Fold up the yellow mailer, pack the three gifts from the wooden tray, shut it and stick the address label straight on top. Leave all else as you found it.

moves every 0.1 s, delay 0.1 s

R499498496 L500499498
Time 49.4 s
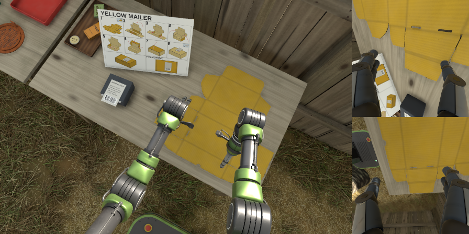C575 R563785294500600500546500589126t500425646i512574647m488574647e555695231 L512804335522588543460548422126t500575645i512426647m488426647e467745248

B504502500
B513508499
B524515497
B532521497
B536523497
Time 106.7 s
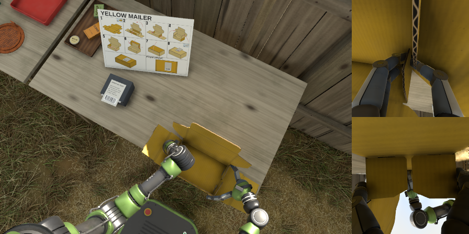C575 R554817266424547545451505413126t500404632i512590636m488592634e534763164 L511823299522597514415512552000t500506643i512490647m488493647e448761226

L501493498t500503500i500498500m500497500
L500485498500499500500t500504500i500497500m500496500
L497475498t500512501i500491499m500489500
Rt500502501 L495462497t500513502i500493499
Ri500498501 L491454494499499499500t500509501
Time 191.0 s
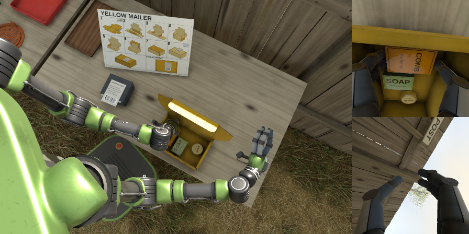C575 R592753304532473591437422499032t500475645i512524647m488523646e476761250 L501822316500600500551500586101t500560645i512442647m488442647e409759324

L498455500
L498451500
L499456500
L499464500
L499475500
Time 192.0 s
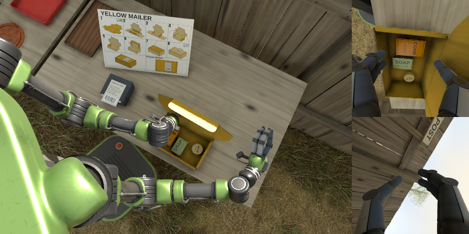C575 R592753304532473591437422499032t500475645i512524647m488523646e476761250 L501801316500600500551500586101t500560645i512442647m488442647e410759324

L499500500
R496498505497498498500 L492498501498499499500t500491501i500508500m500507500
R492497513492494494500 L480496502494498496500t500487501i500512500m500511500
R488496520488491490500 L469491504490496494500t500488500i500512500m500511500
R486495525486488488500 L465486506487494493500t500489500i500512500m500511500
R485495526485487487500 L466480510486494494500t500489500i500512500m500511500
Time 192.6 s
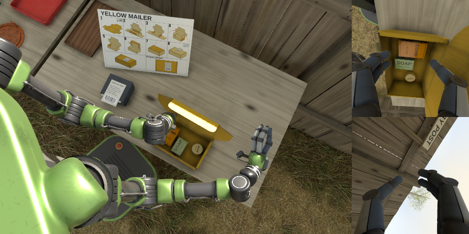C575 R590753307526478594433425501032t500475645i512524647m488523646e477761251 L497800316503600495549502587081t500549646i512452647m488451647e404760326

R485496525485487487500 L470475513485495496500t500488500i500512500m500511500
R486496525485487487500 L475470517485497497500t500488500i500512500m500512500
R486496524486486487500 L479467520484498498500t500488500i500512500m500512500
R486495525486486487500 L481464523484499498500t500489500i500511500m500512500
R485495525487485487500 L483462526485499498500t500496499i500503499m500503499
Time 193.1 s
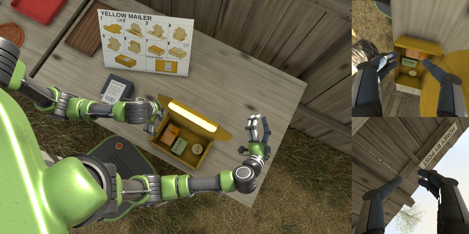C575 R584752318504497600420440501032t500475645i512524647m488523646e483759253 L485788322511596473544519588044t500531646i512470647m488469647e391762331

R485494525487485487500 L485461530486499497500t500493498i500505499m500505499
R484495524487485487500 L488461535487499497500t500498500i500501500m500501500
R485495524488485487500 L492462540488500496500t500495500i500504500m500504500
R485495524489485487500 L495464546489500494500t500500501i500501501
R485495524489485487500 L499467552490500492500t500498500i500502500
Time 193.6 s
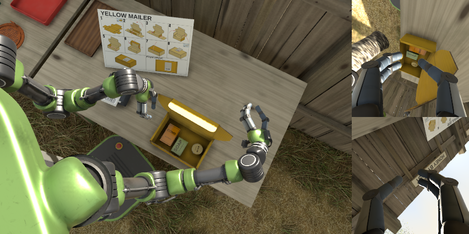C575 R578751327487513598411454494032t500475645i512524647m488523646e488757255 L481774333515589457544533584032t500524645i512475646m488474647e391762333

R484495524489484488500 L502470557492500490500t500502500i500500501
R484495523490484488500 L505473561494500489500i500500499
R485495523490484488500 L507476564495500488500i500499500
R485495523491483488500 L509479567496500487500i500500499
R485495523491483488500 L510480569497500486500i500500501
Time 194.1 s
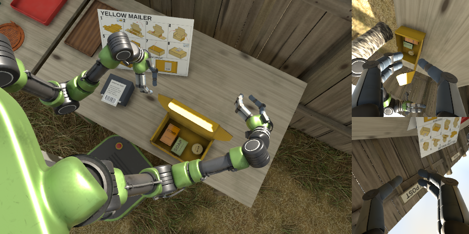C575 R572749337469533589407469479032t500475645i512524647m488523646e495754261 L483762358527580447549536579032t500525645i512476646m488476646e399761341

R485495523492483488500 L511482571497499486500
R485495523492483488500 L512483573498499485500
R485494522492483488500 L512484574498499485500
R484494522492482489500 L512484575498499484500i500500499
R487495518494485491500 L512485576498498484500
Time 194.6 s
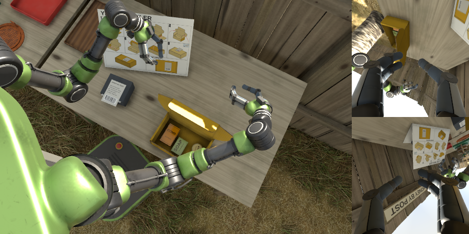C575 R567748345457547577410480462032t500475645i512524647m488523646e500751266 L488755383541572444555530578032t500525645i512476647m488476646e404758351

L513485577499497484500
L513485578499497484500
L513485578499496484500
L510488565499497486500
L506492541
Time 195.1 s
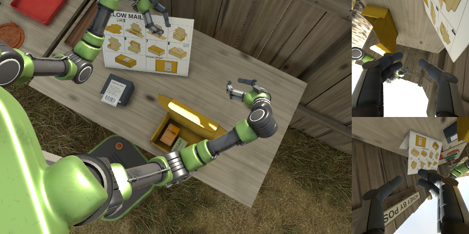C575 R563748350451555568414484451032t500475645i512524647m488523646e503748270 L494749414556560443558520579032t500525645i512476646m488476646e409752369

L502496519
hold
hold
hold
R499499499
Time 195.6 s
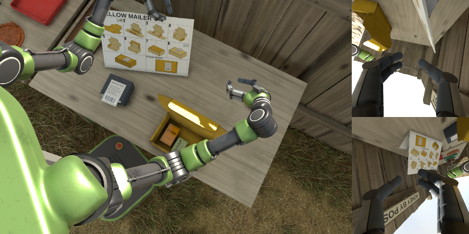C575 R563747350451555568414484451032t500475645i512524647m488523646e503748270 L496747425562555444558516580032t500525645i512476646m488476646e410748375

B499498501
B496492504
B491483508
B486474513
B481466517
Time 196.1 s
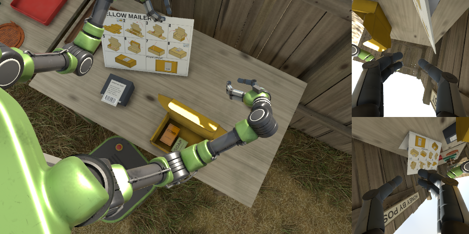C575 R563748349450555567415484450032t500475645i512524647m488523646e504748268 L494748424563555444557516580032t500525645i512476646m488476646e409748371

B478459520
B475453523
B472447526
B470443528
B469441530
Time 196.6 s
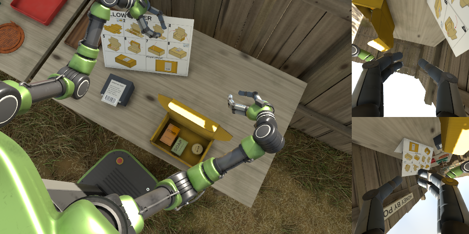C575 R564747333444555563420484443032t500475645i512524647m488523646e513748245 L489747402567555450550516585032t500525645i512476646m488476646e409748339

B469440530
B469439530
B469440530
B470443529
B472447526
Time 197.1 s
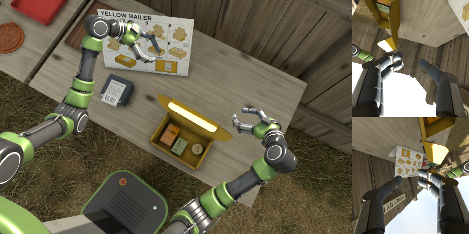C575 R567747317438554557426484435032t500475645i512524647m488523646e524748227 L485747377572555458541515590032t500525645i512476646m488476646e411748310

R498499501500500499500 B475452523
B478459521
B482466517
B486474513
B490482509
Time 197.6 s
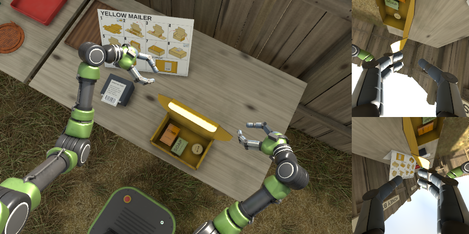C575 R571747303434555551432485428032t500475645i512524647m488523646e536748209 L484747355576555465533515593032t500525645i512476646m488476646e416748281

B495491505
hold
hold
hold
hold
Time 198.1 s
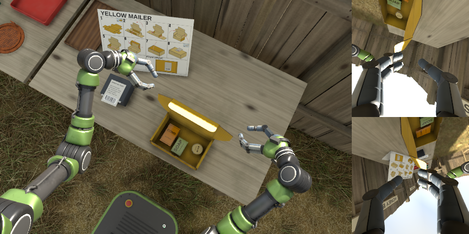C575 R571747302433555550433485427032t500475645i512524647m488523646e537748208 L484747353576555465531516594032t500525645i512476646m488476646e417748279

hold
hold
hold
hold
hold
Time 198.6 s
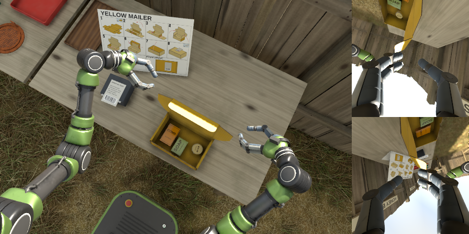C575 R571747301433555550433485427032t500475645i512524647m488523646e537749207 L484747353576555465531515594032t500525645i512476646m488476646e417748279

R499508501t500504501i500495500m500496501 L497509502t500495500i500504500m500505500
R500518501 L496519503
R501533499t500504500i500495500m500496500 L495533503i500504500
R502544498t500503500i500498500m500498500 L495544503t500496500i500504500m500504500
R501551498t500507498i500495499m500494499 L496551501t500499500i500500501m500501500
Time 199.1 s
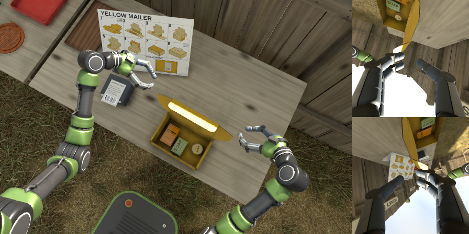C575 R571752302433555550433485427025t500478646i512520647m488520647e536749207 L483752354576555465532515594024t500521645i512480646m488480646e416749278

R499553499t500503500i500497500m500497500 L499553499t500496499i500502499m500503499
R496550501t500506498i500495498m500495498 L502549496t500499500i500502500m500502500
R492545502t500499500i500501500m500499500 L505545494t500498500m500502500
R488536504t500499501i500501501m500500501 L509536491t500495498i500504499m500503499
R484529506m500501501 L513529488t500500501i500501500m500500501
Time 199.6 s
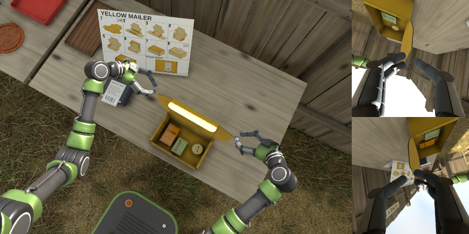C575 R570774303433555550433485427015t500484644i512516646m488515646e532752203 L483774354576555465532516594017t500517645i512483646m488484646e415752273

R478524508 L518524485t500501501
R475520510 L521521483m500499501
R476516509 L520516484
R480513507 L516512486
R487508504 L510507491
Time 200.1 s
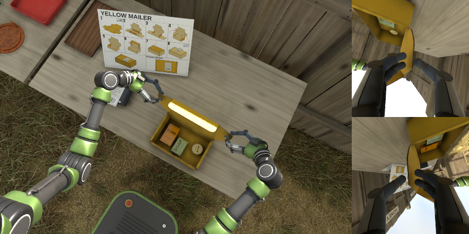C575 R562783306433555550433485427018t500482646i512517647m488516647e527754203 L490783348576555465532516594017t500517646i512483646m488483647e417754268

hold
hold
hold
hold
Rt500506500i500494500m500495500 Lt500494500i500504501m500506500
hold
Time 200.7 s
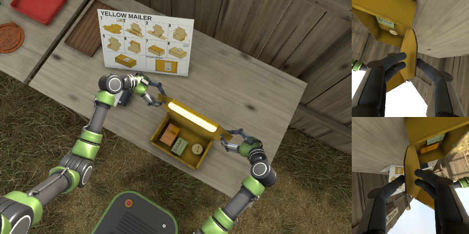C575 R559785307433555550433485427018t500482646i512517647m488516647e526754202 L492785347576555465531516594017t500517646i512483646m488483647e417754267

Rt500506500i500494500m500495500 Lt500494500i500505500m500506500
Rt500506500i500494500m500494500 Lt500494500i500506500m500506500
Rt500506500i500494500m500495500 Lt500494500i500506500m500506500
Rt500506500i500493500m500494500 Lt500496500i500506500m500506500
R498499497499507499500t500505497i500496498m500495498 L499499496501492501500t500498499i500503499m500503499
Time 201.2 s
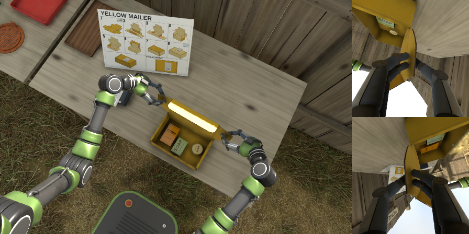C575 R559785307433555550433485427002t500490646i512509647m488510647e526754202 L492785347576555465531516594002t500510646i512490647m488490648e417754267

R495499494498520497500t500514492i500490494m500488494 L498499491502479503500t500489494i500507496m500510495
R490498490497532495500t500522486i500484490m500482490 L496499486503467505500t500480489i500513493m500516491
R487497487497541494500t500523486i500483491m500481490 L495498482504459506500t500474484i500517491m500521488
R485497486497544493500t500523486m500480490 L495497479505456505500t500475485i500516492m500521489
R484497487499543493500 L497497478505457504500t500476486
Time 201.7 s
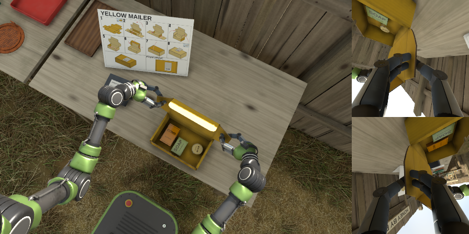C575 R557784305456560567412486454000t500492645i512506646m488509646e512761190 L492784344580560494497514599000t500507645i512494645m488491647e413761248

R483497488500541493500 L499497478506459503500
R480498490501539493500 L502498477506461503500i500515493
R478498491501538493500 L504498476507462502500
R476498493502532494500 L507498475507468501500
R476498496503525494500 L509498477507475500500
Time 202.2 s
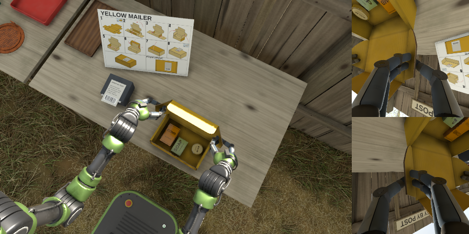C575 R550784301501563578400494507000t500493644i512506646m488508646e502763179 L491784335567562539445506584000t500507645i512494645m488492646e408763233

R478498500504518495500 L512499480506482499500
R479499502504514496500 L512499483505486499500
R482499503503510497500 L511499486504490499500
R486499503502507498500t500522488i500481490m500483491 L509499489503493499500i500518491m500518491
L507499493
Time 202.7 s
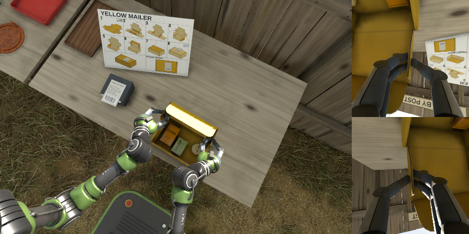C575 R544784301522559578404499529000t500493644i512508647m488506646e501763178 L495784330557559557428501570000t500507644i512492646m488494646e408763233

R495499502t500521488i500478489 Li500520489
hold
R497499501
R497499501501499500500
L501499498
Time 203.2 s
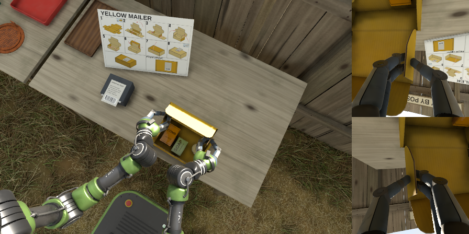C575 R542784301526558577405499532000t500494644i512509647m488506646e501763179 L496784328555558560426501567000t500507644i512491647m488494646e409763233

hold
hold
R497500499502499498500 L501500497502501498500
R495502497505498497500 L500502494505502496500t500478488i500522489
R493506493510498494500 L497506490510503494500
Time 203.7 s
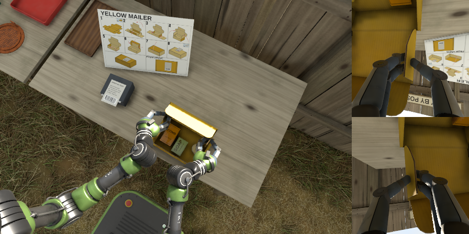C575 R542784301526557578405499532000t500494644i512509647m488506646e501763178 L496784328556557561426501567000t500506644i512491647m488494646e409763233

R491509487515498491500 L494509486516504491500
R489513484520498487500t500520489i500477488 L491513483521504489500
R487516481523497485500 L490517480524504487500
R487519481524496484500 L490519480525504486500
R487521483524496484500 L491521481525504486500
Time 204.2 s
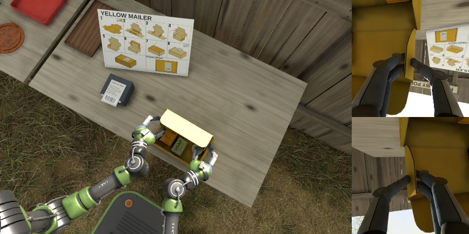C575 R539788295532530590405507531000t500494644i512509647m488506646e500762165 L492788323564530571427493568000t500506644i512491647m488494646e397762225

R489522485524496484500 L492523483525504486500
R491523486523496485500 L492524485524504487500
R492519490518496488500 L495519488519504490500
L498512492
R496505498505498496500 Lt500479488i500523488
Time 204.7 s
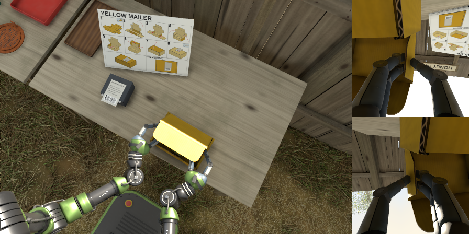C575 R536795290531500595406515531000t500494644i512509647m488506646e500762164 L489795318569500573428486568000t500506644i512491647m488494646e396762225

Ri500476487
hold
L501500498501501500500
hold
hold
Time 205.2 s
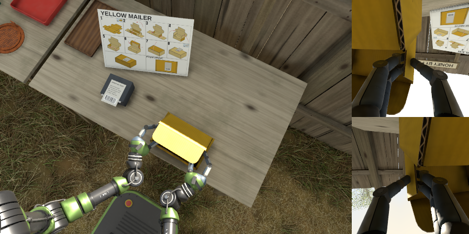C575 R536796290530497595406515530000t500494644i512509647m488506646e500762165 L489796318569497572429485568000t500507644i512491647m488495646e397762225

hold
Rt500518491i500478489m500486493 L501499499
R498499499t500508496i500490495m500493497
R496499494t500499500i500501500m500501500 L500499499
R494499488t500498500i500502500m500502500
R492499477t500498500i500503500m500503500 L499500499500499500500
R490499468499499499500t500498500i500504500m500504500 L499500499500498500500
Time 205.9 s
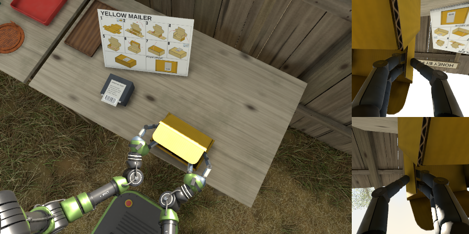C575 R535795288530497595406516530002t500490645i512511647m488507646e500762163 L489796318570497572429485569000t500507644i512491647m488494646e397762225

R495497461491499500500t500491500i500509500m500511500 L499500499500497499500
R501494459482499499500t500480500i500516500m500519501 L499500499499495498500
R509487463475501498500t500474501i500522500m500523501 L500500499498494497500
R514481469472502494500t500472500i500525499m500527500 L500500499498493496500
R518476478469503490500t500473500i500528499m500529500 L500500499497492495500
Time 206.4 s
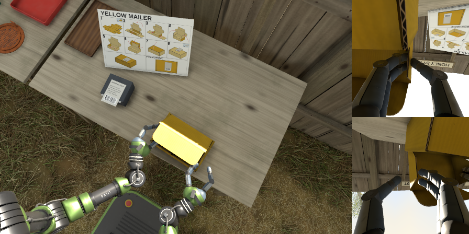C575 R536793272530518593406524526052t500464646i512533647m488531647e499758144 L489796318565496576424488564000t500507644i512492646m488494646e398762226

R518473486467503486500t500482500 L500500499497491495500
R518470494464501481500 L500500499498493496500
R516467501463498478500
R515465507462494476500
R513464511462491475500
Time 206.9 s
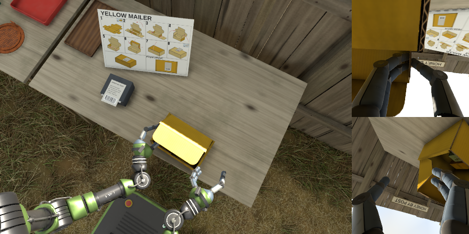C575 R543783270539549578415552510090t500446646i512553646m488552647e497757141 L489796318558495581419494558000t500507644i512493646m488493647e401763228

R512463514465490475500
R511463517469489477500 Lt500479489
R510463521474488483500
R508463524479487489500
R504465529483485497500
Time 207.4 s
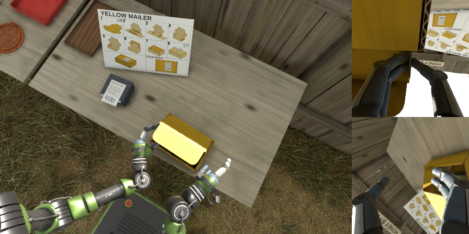C575 R547770276546567559435570471090t500446646i512553646m488553647e497760153 L489796318558495581419494558000t500507645i512493646m488493647e401763228

R498469535486482505500
R490475541486481514500
R481482546483480522500
R470491548475480530500
R460498546466479537500
